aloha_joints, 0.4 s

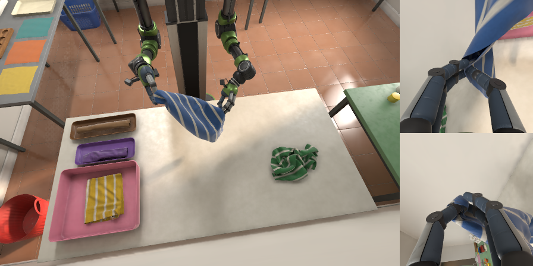R joints 6 -13 128 114 -26 72, 574 -173 490, 95 30 -11, -7 -15 -99, 0, tips 0 -5 145, 12 3 148, -12 1 147. L joints 7 -17 114 56 -75 -12, 519 105 271, 88 -46 -11, -41 -64 -65, 0, tips 0 6 146, 12 -3 146, -12 -5 148. Torso joints 766. Base. Camera 1011 -73 1057, -44 5 -90, 15 99 -1
[0.114, -0.296, 1.989, 0.976, -1.309, -0.210, 0.00, 0.000, 0.006, 0.146, 0.012, -0.003, 0.146, -0.012, -0.005, 0.148, 0.107, -0.230, 2.241, 1.994, -0.461, 1.257, 0.00, 0.000, -0.005, 0.145, 0.012, 0.003, 0.148, -0.012, 0.001, 0.147, 0.766, 0.000, 0.000, 0.000]

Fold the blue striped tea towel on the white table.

[0.135, -0.310, 2.081, 0.861, -1.309, -0.180, 0.00, 0.000, -0.014, 0.135, 0.012, 0.010, 0.140, -0.012, 0.012, 0.139, 0.130, -0.251, 2.218, 2.032, -0.470, 1.269, 0.00, 0.000, 0.013, 0.136, 0.012, -0.013, 0.140, -0.012, -0.013, 0.140, 0.766, 0.000, 0.000, 0.000]
